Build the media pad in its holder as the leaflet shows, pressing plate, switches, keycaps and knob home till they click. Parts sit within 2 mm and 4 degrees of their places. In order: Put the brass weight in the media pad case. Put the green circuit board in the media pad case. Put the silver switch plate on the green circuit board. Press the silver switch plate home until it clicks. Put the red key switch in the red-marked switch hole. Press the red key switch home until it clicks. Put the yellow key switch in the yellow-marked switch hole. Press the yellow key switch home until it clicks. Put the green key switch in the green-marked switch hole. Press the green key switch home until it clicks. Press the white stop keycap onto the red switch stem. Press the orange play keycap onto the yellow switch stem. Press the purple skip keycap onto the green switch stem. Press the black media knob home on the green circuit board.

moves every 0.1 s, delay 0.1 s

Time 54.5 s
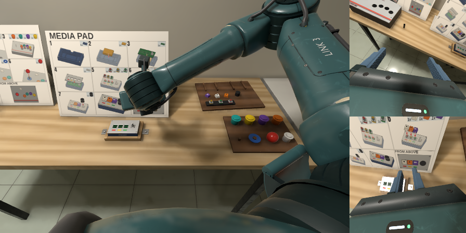C545 R477587354477570567595500532020e558524337 L371565270482564574597500524110e390581175 E471545

R546496516498479499500
R547498516498479498500
R547499516498479498500
R545500516498479498500
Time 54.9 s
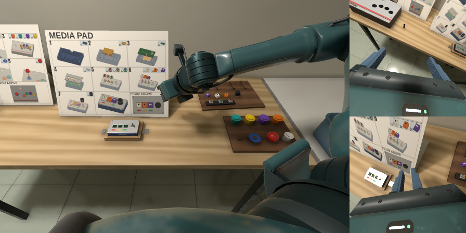C545 R496585361459573555580500560019e591528325 L371565270482564574597500524110e390581175 E471545

R544502515498479498500
R542502515498480498500
R543503515499480498500
R544504515499479498500
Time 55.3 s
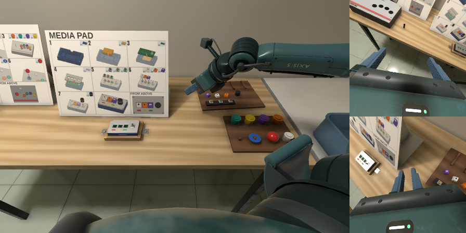C545 R517585368446575537557500582019e611538307 L371565270482564574597500524110e390581175 E471545

R546506515499478498500
R547507514499478498500
R548508514499478498500
R547510514499478498500
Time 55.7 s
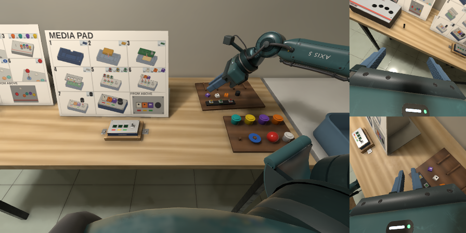C545 R534587374440577521533500594019e613540303 L371565270482564574597500524110e390581175 E471545

R547513515500478497500
R543519514500480497500
R538526512500483498500
R525528507500489499500
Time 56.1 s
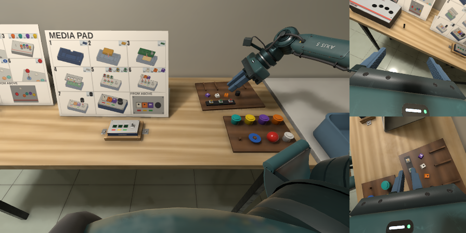C545 R553592380439579502504500600019e610538308 L371565270482564574597500524110e390581175 E471545

R512524503500495499500
R503515501
hold
hold
